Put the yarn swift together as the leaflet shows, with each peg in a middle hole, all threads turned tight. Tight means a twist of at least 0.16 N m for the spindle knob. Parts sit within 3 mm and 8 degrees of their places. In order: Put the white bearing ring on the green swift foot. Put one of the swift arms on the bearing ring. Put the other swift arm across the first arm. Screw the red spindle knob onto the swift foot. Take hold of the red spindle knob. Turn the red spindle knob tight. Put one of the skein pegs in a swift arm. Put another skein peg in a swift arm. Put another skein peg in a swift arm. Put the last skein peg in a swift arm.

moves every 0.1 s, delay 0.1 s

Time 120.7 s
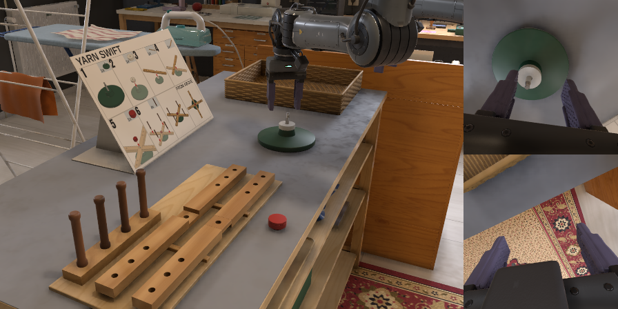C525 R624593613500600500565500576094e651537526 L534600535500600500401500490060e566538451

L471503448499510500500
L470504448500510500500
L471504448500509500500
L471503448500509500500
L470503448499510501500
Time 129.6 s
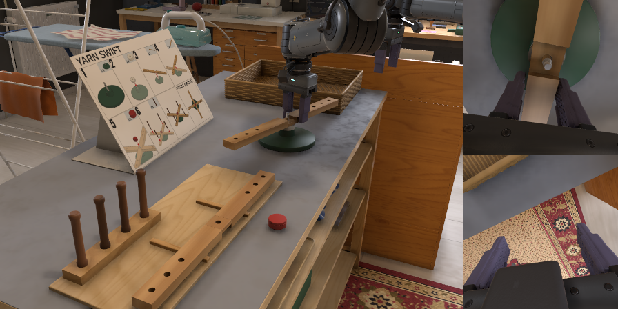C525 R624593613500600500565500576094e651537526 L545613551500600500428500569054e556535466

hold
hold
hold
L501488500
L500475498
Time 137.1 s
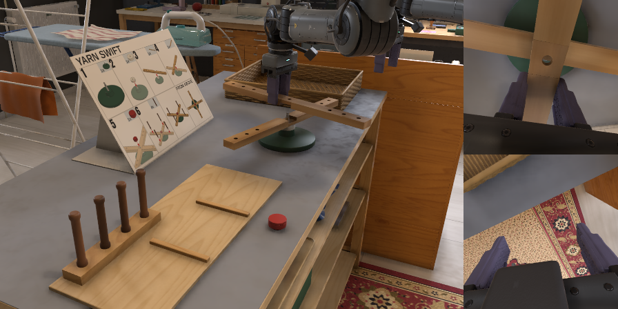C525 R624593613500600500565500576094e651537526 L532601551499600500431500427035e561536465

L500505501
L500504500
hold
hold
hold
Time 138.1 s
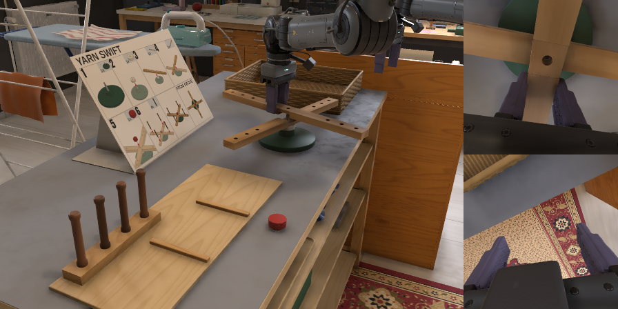C525 R624593613500600500565500576094e651537526 L532607551500600500431500428035e561536466

L500507500
L500507500
L500506500
L499504500
hold
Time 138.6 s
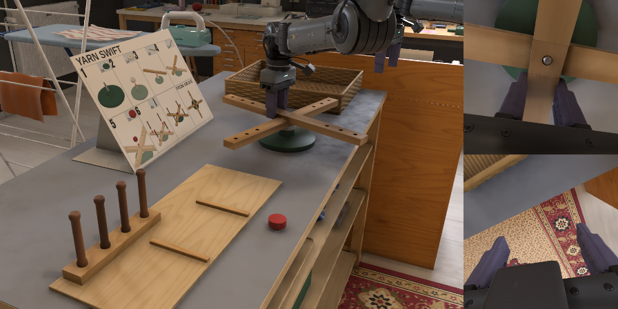C525 R624593613500600500565500576094e651537526 L532610551500600500431500428035e560536467

L499500500
L500500499
L500500500
L501500501
L500500501
L498500501
L498502500
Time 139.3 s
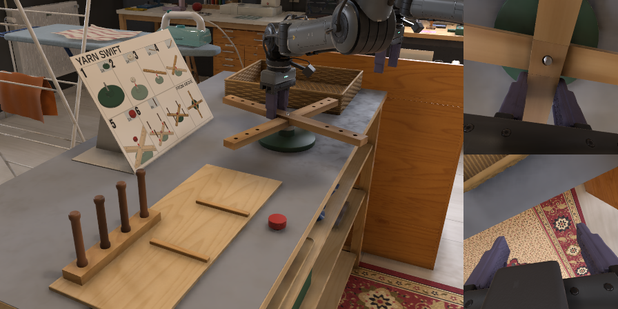C525 R624593613500600500565500576094e651537526 L532611551500600500431500428035e560536467

L499504500
L499504500
L500504500
hold
hold
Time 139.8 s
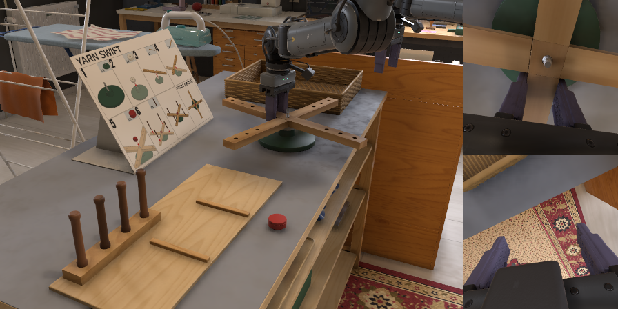C525 R624593613500600500565500576094e651537526 L532613551500600500431500428035e560536468

L500501500500500500500
hold
L500501500500500500519
hold
hold
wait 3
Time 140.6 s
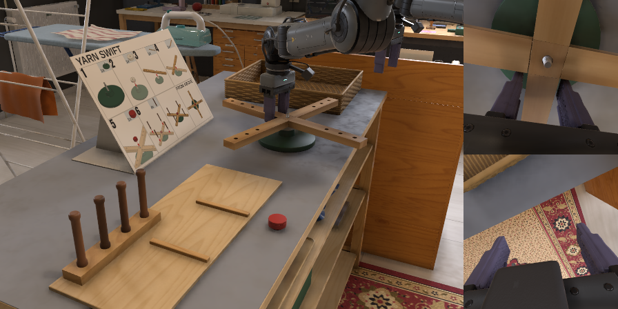C525 R624593613500600500565500576094e651537526 L532613551500600500431500428053e560535468

hold
hold
L500487500500499500500
L500476500
L500483500500499500500
Le494500498
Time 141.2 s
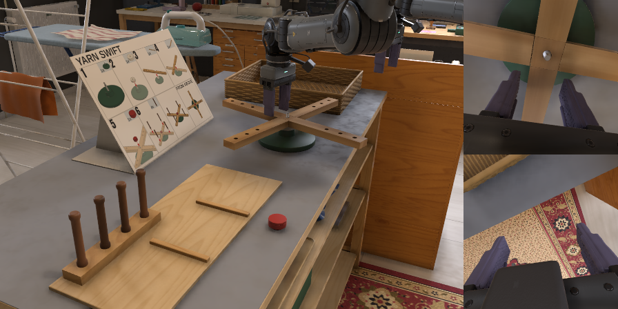C525 R624593613500600500565500576094e651537526 L532607551500600500432500427054e561536467

hold
Le491499501
hold
Le490498502
Le488497504
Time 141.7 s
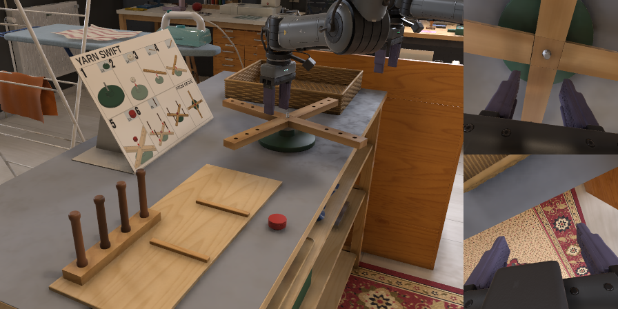C525 R624593613500600500565500576094e651537526 L532606551500600500432500427054e557536466

Le488497505
L500499499e489497504
L499492488500493500500e503502492
L498484472500483500500e521508477
L498489454500479499500
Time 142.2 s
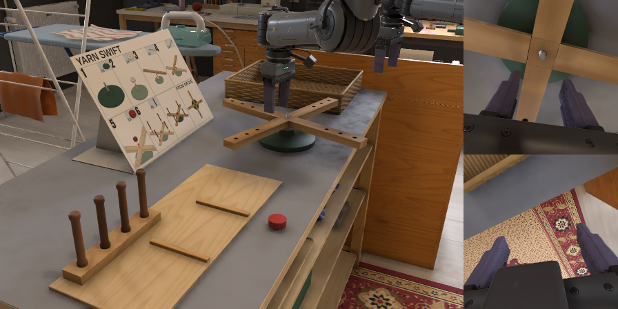C525 R624593613500600500565500576094e651537526 L531604547500600500438500421054e553535466

L495499443500478499500
L494504437499477500500
L495504437499477500500
L496505438500478500500
L495505438500478500500
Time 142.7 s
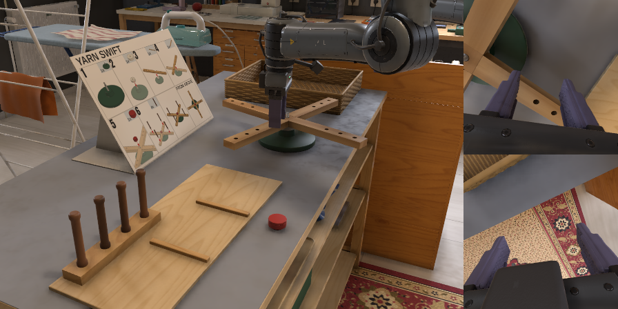C525 R624593613500600500565500576094e650537526 L529603515501600500477501403054e570538443

L494504437499478500500
L495504439499478500500
L496504439500478501500
L495504438500478501500e532486483
L495504438499478500500e532488496
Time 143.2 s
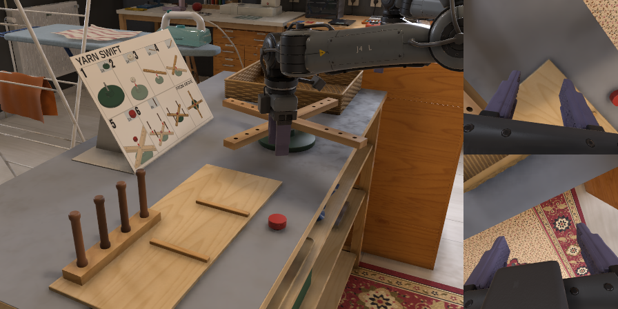C525 R624593613500600500565500576094e650537526 L526605481500600501520501402054e589532425

L494505439499478500500e531490508
L494504439500478500500e525494515
L495504439500479500500e517498521
L496510448500482500500e508500514
L497517460499485500500e500501501
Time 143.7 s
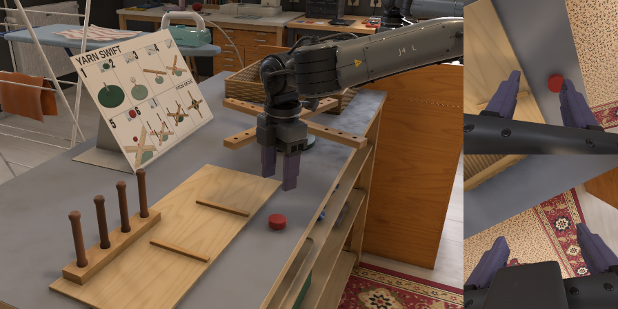C525 R624593613500600500565500576094e651537526 L524609444500600501560501420054e604528432

L497519476499491500500e496500489
L498519491
L500513499
hold
hold
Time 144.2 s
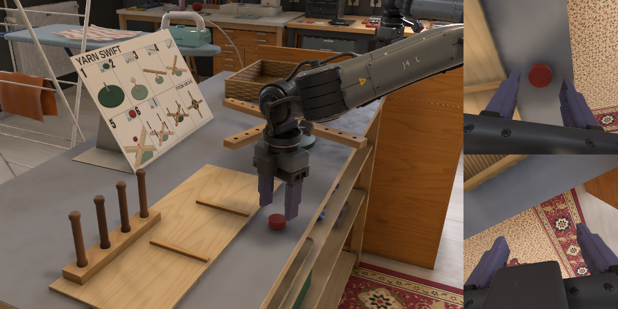C525 R624593613500600500565500576094e651537526 L523617438500600500566500425054e602528428

hold
L500509501
L499517501
L499517500499501500500
L499513501
